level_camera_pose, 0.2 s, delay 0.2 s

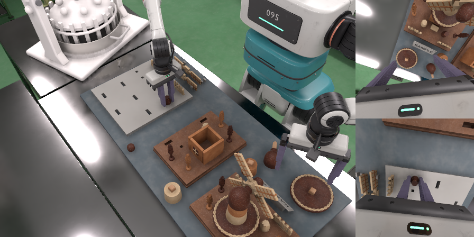R -98 958 896, 0 100 0, -81 0 -59, 27. L 300 816 475, 1 100 0, -93 1 36, 128. Base. Camera 997, -5 77 64, 100 6 0
R476740474500600500419500441027 L575704369501600500407501536128 B500500500

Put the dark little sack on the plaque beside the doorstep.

R476737474500600500419500441023
